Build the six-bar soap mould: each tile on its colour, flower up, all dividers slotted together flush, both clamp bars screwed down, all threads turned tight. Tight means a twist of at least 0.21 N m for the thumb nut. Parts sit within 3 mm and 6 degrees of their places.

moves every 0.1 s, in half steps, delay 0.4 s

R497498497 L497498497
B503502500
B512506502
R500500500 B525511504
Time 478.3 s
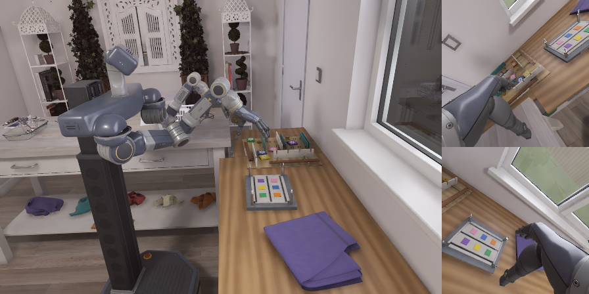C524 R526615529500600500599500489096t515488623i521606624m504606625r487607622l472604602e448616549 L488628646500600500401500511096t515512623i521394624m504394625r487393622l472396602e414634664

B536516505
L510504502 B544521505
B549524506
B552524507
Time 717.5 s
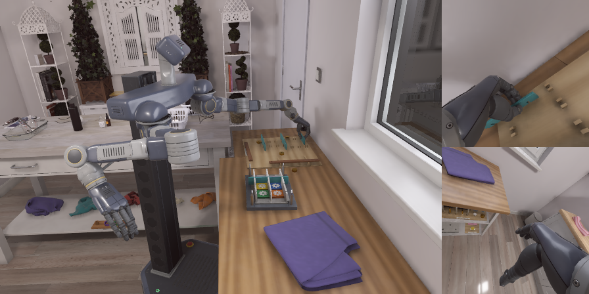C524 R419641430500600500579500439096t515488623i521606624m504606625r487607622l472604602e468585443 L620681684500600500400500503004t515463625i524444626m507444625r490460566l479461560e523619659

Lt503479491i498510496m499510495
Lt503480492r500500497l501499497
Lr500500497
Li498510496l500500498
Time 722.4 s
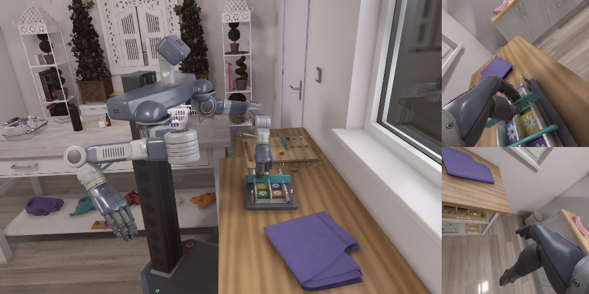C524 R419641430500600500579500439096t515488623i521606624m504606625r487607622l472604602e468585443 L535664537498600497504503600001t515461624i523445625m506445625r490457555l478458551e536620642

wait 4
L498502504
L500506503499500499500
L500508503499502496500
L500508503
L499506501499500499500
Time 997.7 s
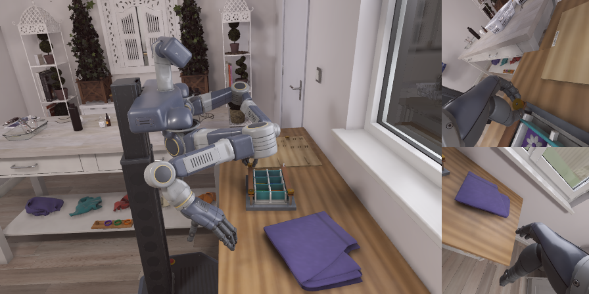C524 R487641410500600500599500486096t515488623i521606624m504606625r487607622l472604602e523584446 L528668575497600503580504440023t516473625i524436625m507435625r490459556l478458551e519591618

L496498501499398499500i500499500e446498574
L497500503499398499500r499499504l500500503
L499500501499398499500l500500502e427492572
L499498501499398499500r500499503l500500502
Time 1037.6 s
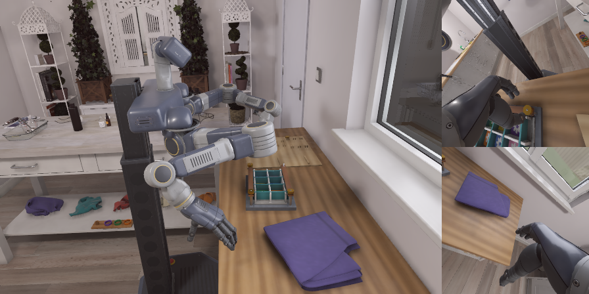C524 R486641410500600500599500486096t515488623i521606624m504606625r487607622l472604602e523584446 L527654576495600499589505545041t515481625i523425626m506426625r490460566l478460559e505595641

B500527438
B501525442
B501521451
B500514465
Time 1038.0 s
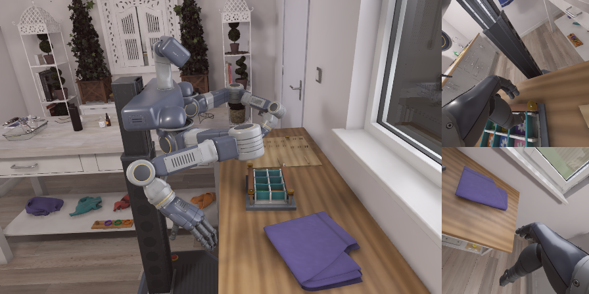C524 R467641413500600500596500472096t515488623i521606624m504606625r487607622l472604602e509583444 L531654571495600499595505532041t515481625i523425626m506426625r490460566l478460559e518595639

B500507482
hold
hold
hold
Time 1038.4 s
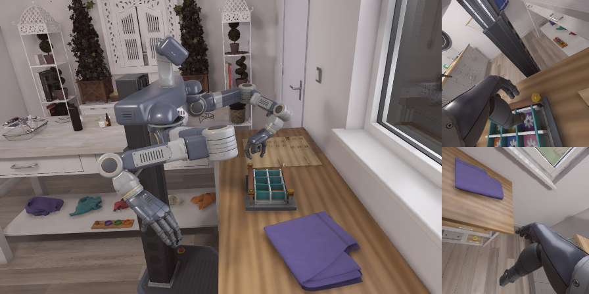C524 R449641419500600500591500458096t515488623i521606624m504606625r487607622l472604602e495584443 L534654567495600500598505518041t515481625i523425626m506426625r490460566l478460559e530595635

hold
hold
hold
Le501526501
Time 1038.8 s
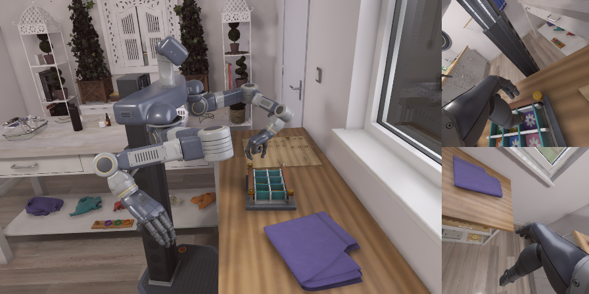C524 R447641419500600500590500457096t515488623i521606624m504606625r487607622l472604602e492584443 L535654565495600500599505516041t515481625i523425626m506426625r490460566l478460559e533595634

Le500552500
Le499556499
hold
Le500514497
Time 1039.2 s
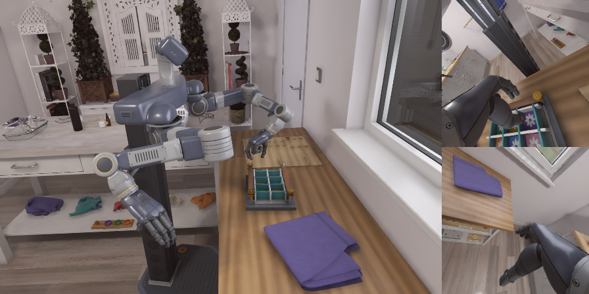C524 R447641419500600500590500457096t515488623i521606624m504606625r487607622l472604602e492583443 L534653566495600500599505516041t515481625i523425626m506426625r490460566l478460559e533597634

hold
hold
hold
L502496511500492500500
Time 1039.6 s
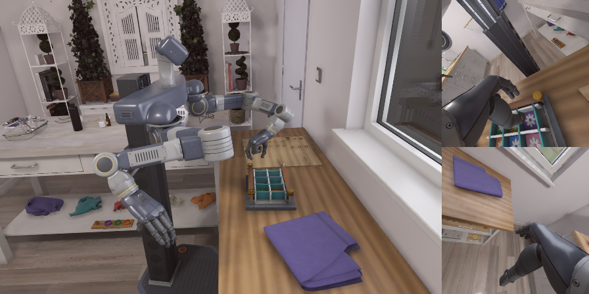C524 R447641419500600500590500457096t515488623i521606624m504606625r487607622l472604602e492583443 L535654566495600500599505516041t515481625i523425626m506426625r490460566l478460559e532604634

L507492523500482500500
L515494538499474499500
L522500551499466499500
L527506562500460500500e460504560
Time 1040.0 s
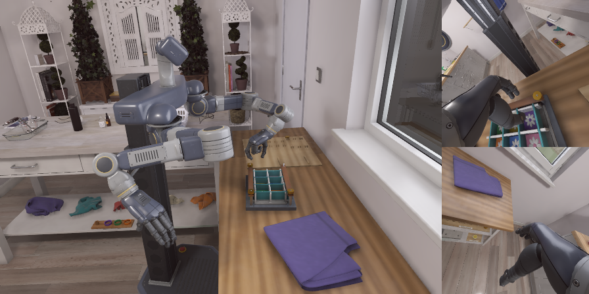C524 R447641419500600500590500457096t515488623i521606624m504606625r487607622l472604602e492584443 L535653566495600500598505517041t515481625i523425626m506426625r490460566l478460559e532605634

L529508568500454500500e453498564
L531510569500452500500
L529510571501452499500
L529510568501452499500
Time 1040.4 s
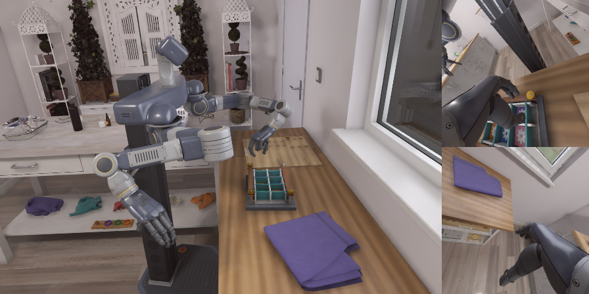C524 R447641419500600500590500457096t515488623i521606624m504606625r487607622l472604602e492584443 L539653575496600499592504539041t515481625i523425626m506426625r490460566l478460559e527606644

L529512568501452499500e450504543
L531512569500452500500e453500537
L531510569500454500500
L529510568501454499500
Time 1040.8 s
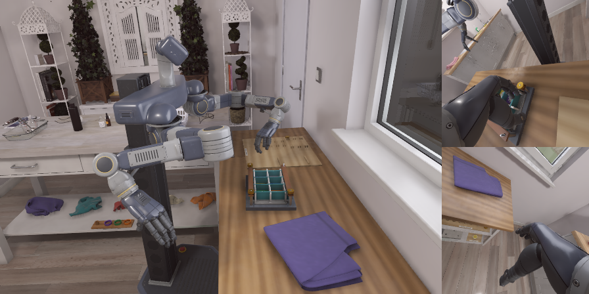C524 R447641420500600500590500457096t515488623i521606624m504606625r487607622l472604602e492584443 L546655590496600498572504569041t515481625i523425626m506426625r490460566l478460559e516607657

L529512568501452499500
L529512568501452499500e458504522
L529510568501452499500e461500519
L531510567501452499500e465502515
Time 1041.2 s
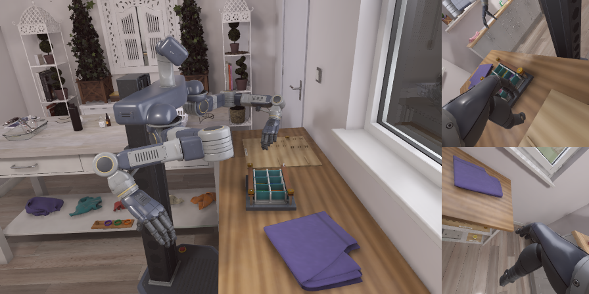C524 R447641420500600500590500457096t515488623i521606624m504606625r487607622l472604602e492584443 L553658605497600497542504591041t515481625i523425626m506426625r490460566l478460559e505609666

L529512565501452499500e468504513
L528512566501454499500e470504511
L529510568500454500500e473504509
L529510568500452500500e477502507
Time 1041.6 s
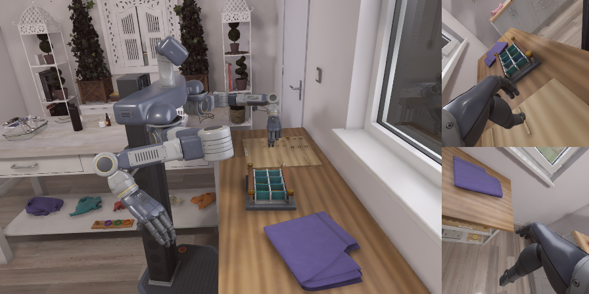C524 R447641420500600500590500457096t515488623i521606624m504606625r487607622l472604602e492584443 L560661620499600497506503600041t515481625i523425626m506426625r490460566l478460559e495610671

L531510567501452499500e478502506
L531510567501452499500e483502505
L529510568501452499500e486500505
L529512565501452499500e490500504
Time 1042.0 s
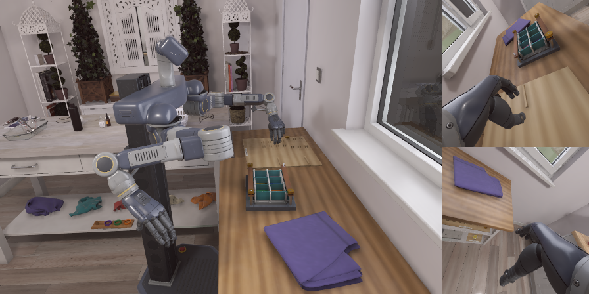C524 R447641420500600500590500457096t515488623i521606624m504606625r487607622l472604602e492583443 L568664637500600497465503594041t515481625i523425626m506426625r490460566l478460559e487611674

L531510567501452499500e494496503
L529510568501452499500
L528510566501454501500
L529510565501454501500
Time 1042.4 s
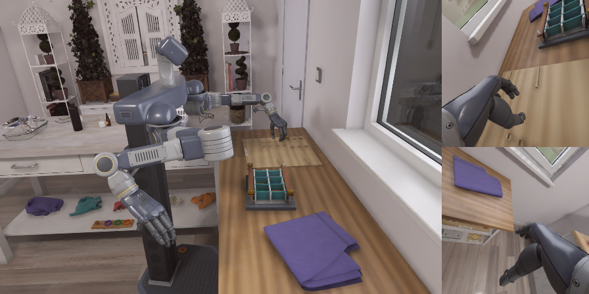C524 R447641420500600500590500457096t515488623i521606624m504606625r487607622l472604602e492584443 L575666650501600498437502578041t515481625i523425626m506426625r490460566l478460559e484611675

L532510565501452499500
L531510567501452499500e514488498
L529510565500452500500e520486495
L529510565501452499500e524488494
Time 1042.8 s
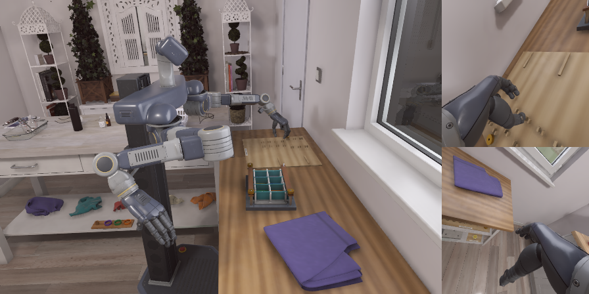C524 R447641420500600500590500457096t515488623i521606624m504606625r487607622l472604602e492584443 L581669665500600499414501550041t515481625i523425626m506426625r490460566l478460559e483611675

L529512565503452500500e529488490
L531510567501452501500e538490485
L531510567500454500500e549492483
L527514559500458500500
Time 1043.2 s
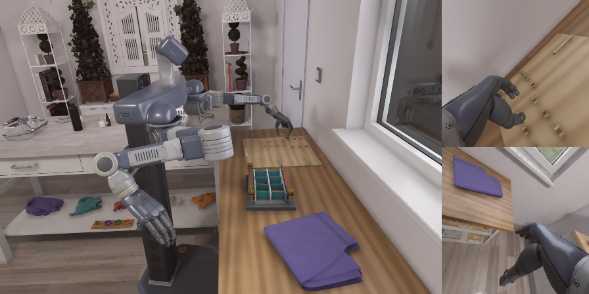C524 R447641420500600500590500457096t515488623i521606624m504606625r487607622l472604602e492583443 L590672682501600499401501510041t515481625i523425626m506426625r490460566l478460559e488608674

L523514549503462500500
L518514538503470500500
L510514526500478500500
L505510514
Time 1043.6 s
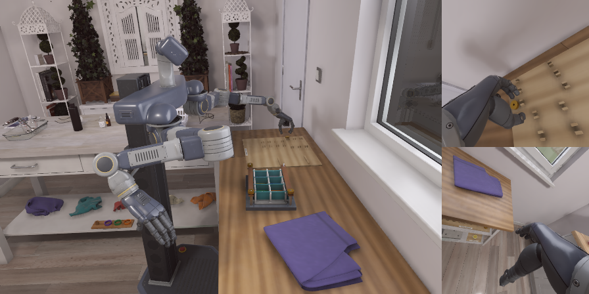C524 R447641420500600500590500457096t515488623i521606624m504606625r487607622l472604602e492584443 L596675695500600499402500479041t515481625i523425626m506426625r490460566l478460559e495607671

L500506506
hold
hold
L499498499
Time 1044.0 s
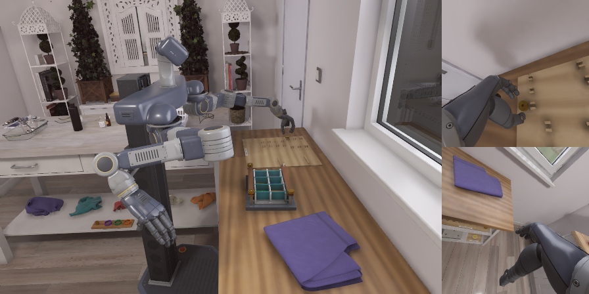C524 R447641420500600500590500457096t515488623i521606624m504606625r487607622l472604602e492584443 L600678702500600499408500460041t515481625i523425626m506426625r490460566l478460559e504608667

hold
hold
hold
hold
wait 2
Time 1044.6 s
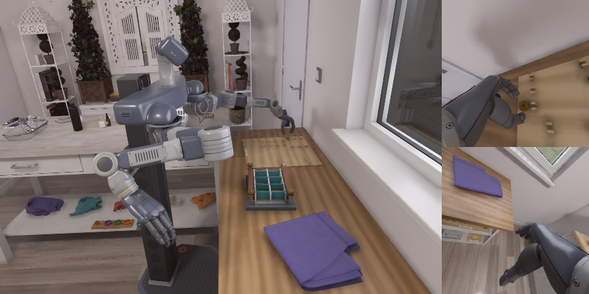C524 R447641420500600500590500457096t515488623i521606624m504606625r487607622l472604602e492584443 L600679703500600500408500460041t515481625i523425626m506426625r490460566l478460559e505609666

hold
L497496497
hold
hold
L499498499
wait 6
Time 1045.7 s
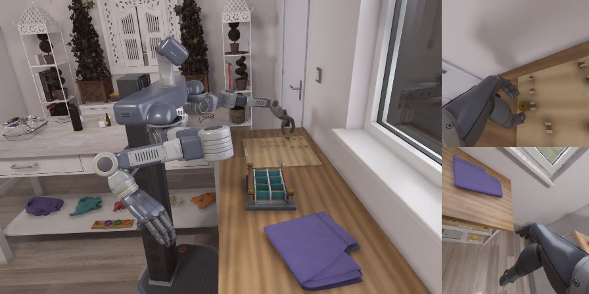C524 R447641420500600500590500457096t515488623i521606624m504606625r487607622l472604602e492584443 L600678702500600500408500460041t515481625i523425626m506426625r490460566l478460559e504609666

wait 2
L497506500501498499500
L497514500
L499520499
L499524499
L499522499
L497516500
L497508500
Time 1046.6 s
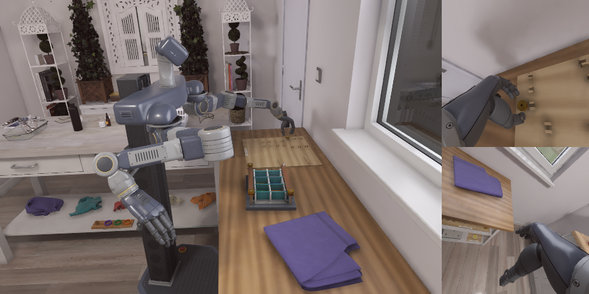C524 R447641420500600500590500457096t515488623i521606624m504606625r487607622l472604602e492584443 L600681702500600500409500459041t515481625i523425626m506426625r490460566l478460559e505611666

L497504500
hold
hold
hold
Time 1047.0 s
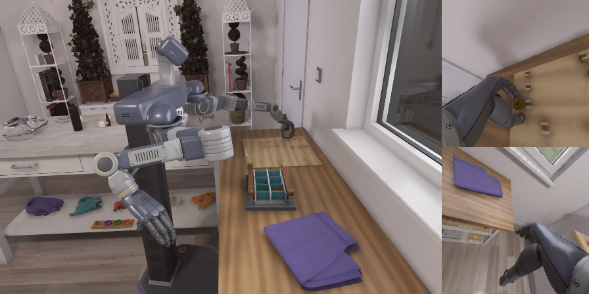C524 R447641420500600500590500457096t515488623i521606624m504606625r487607622l472604602e492584443 L600686702500600500409500459041t515481625i523425626m506426625r490460566l478460559e505613664

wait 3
Lt500494500i500506500m500505500
hold
Lt500494500i500506500m500505500
Lt500495500i500506500m500505500
Lt499495500i500506500m500505500
Lt499495500i500506500m500505500
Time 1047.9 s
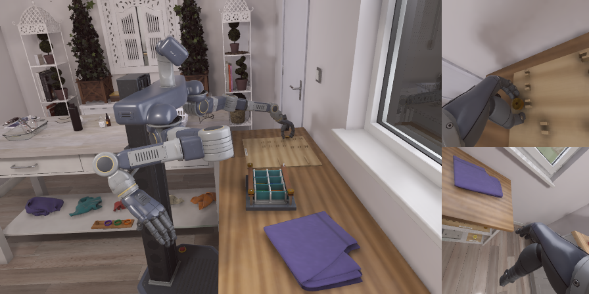C524 R447641420500600500590500457096t515488623i521606624m504606625r487607622l472604602e492584443 L600686702500600500409500459039t515480625i523427626m506427625r490460566l478460559e506614664

Lt500494500m500505500
Lt500499499i500501499m500505500
Lt500495499i500504499m500501500
Lt501491497i499506498m500502498r500500498l501500499
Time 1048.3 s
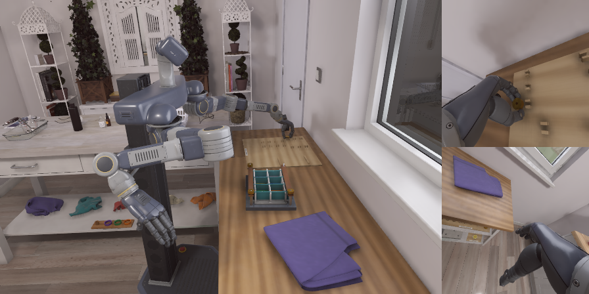C524 R447641420500600500590500457096t515488623i521606624m504606625r487607622l472604602e492584443 L600686702500600500409500459025t515474625i523435626m506434625r490460566l478460559e506614664

Lt501488497i499506499m500502498r500500497l501500497
Lm500503498
Lt501490498r500500497
Li499507498r500500497l500500498
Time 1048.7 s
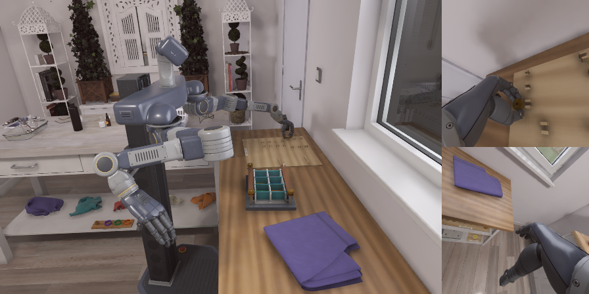C524 R447641420500600500590500457096t515488623i521606624m504606625r487607622l472604602e492584443 L600686702500600500409500459022t515474625i524436626m506437626r490460566l478460559e506614664

Ll500500498
Lr500500497l500499498
hold
L499496499r500499497l500499498
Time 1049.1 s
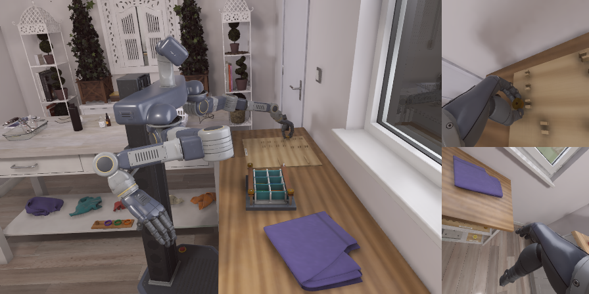C524 R447641420500600500590500457096t515488623i521606624m504606625r487607622l472604602e492584443 L600686702500600500409500459020t515472624i524436626m506436625r490460563l479460557e506614664

L499490499
L497478497
L496464496r499499498l500499498
L493454474500508500500e479462519
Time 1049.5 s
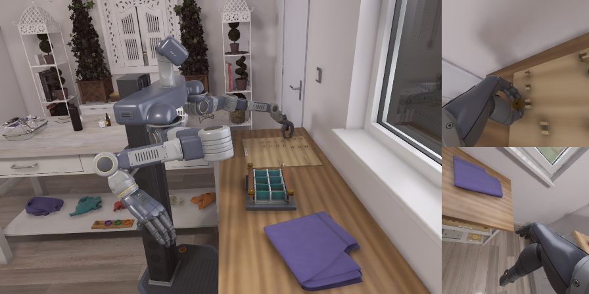C524 R447641420500600500590500457096t515488623i521606624m504606625r487607622l472604602e492584443 L600686702500600500409500459020t515472625i524437626m506437625r490460560l479459554e506614664

L483454434500522500500
L473460405500530500500
L470472390500536500500e455468525
L470480384499538501500t501488497i499507498m500504499r500499500e464472517
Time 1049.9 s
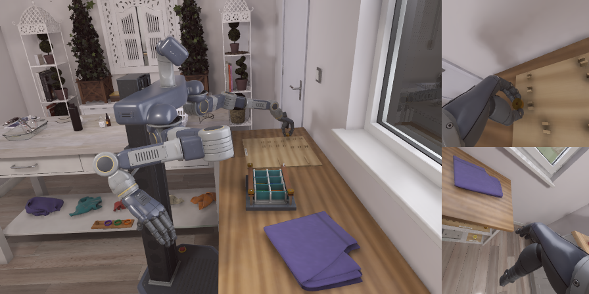C524 R447641420500600500590500457096t515488623i521606624m504606625r487607622l472604602e492584443 L600680701500600500408501460020t515472625i524437626m506437625r490458557l478459552e504611666

L472484383499538501500t501487497i499508498e473480511
L470484381499538501500m500505499e476490509
L472482383500540500500r500499499e487490506
L470484384500540500500m500505498e493494501
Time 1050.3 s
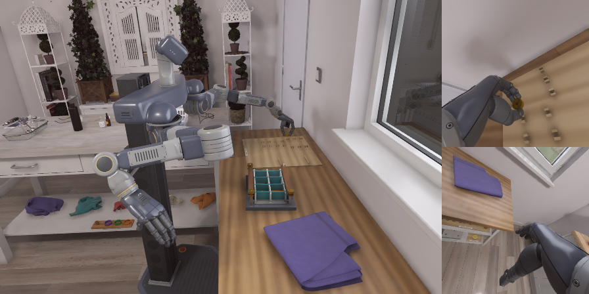C524 R447641420500600500590500457096t515488623i521606624m504606625r487607622l472604602e492583443 L594673680500600501401501483020t515472625i524437626m506437625r490458556l478458551e494602672

L470482384497538500500t502487497e501492499
L472482383497538500500e510494496
L470484381500538500500t502489497m500504499e514498495
L470484384500538500500t501491498i499507498m500503499e520498492
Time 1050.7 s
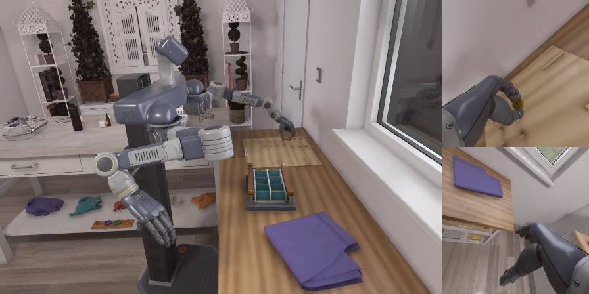C524 R447641420500600500590500457096t515488623i521606624m504606625r487607622l472604602e492583443 L588670654500600501401500512020t515472625i524437626m506437625r490457556l478458551e489598674

L470484384499538501500e532496487
L470484384499538501500e539500483
L470484384499538501500e543498479
L470486384499538501500e546500477
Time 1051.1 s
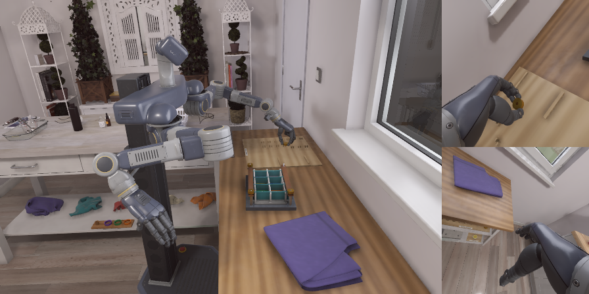C524 R447641420500600500590500457096t515488623i521606624m504606625r487607622l472604602e492583443 L581666625501600501410500544020t515472625i524437626m506437625r490457556l478458551e491596674

L470484384499538499500e552502471
L471484391499536499500e551502467
L473490402500532500500e551504467
L477496418499526501500t502489497e544510465
